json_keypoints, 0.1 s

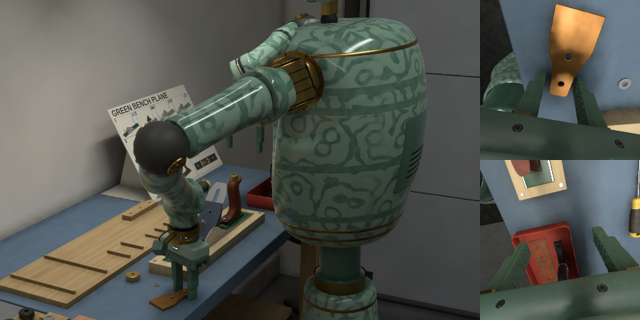R 374 -177 1073, 1 1 -100, 100 1 1, 80. L 270 320 893, 1 -1 -100, 95 -32 1, 36. Base. Camera -453 1501 1616, 43 -85 -30, -89 -45 0
{"right": {"points": [372.6, -177.9, 1193.0, 323.9, -177.2, 1072.5, 423.8, -176.7, 1073.5]}, "left": {"points": [268.5, 320.6, 1012.9, 296.4, 310.5, 893.3, 243.2, 328.6, 892.5]}, "base": [0.0, 0.0, 0.000]}

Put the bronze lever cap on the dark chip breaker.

{"right": {"points": [372.8, -178.5, 1193.2, 324.2, -177.7, 1072.6, 424.1, -177.2, 1073.8]}, "left": {"points": [268.3, 320.5, 1013.5, 296.2, 310.3, 893.9, 243.0, 328.5, 893.2]}}
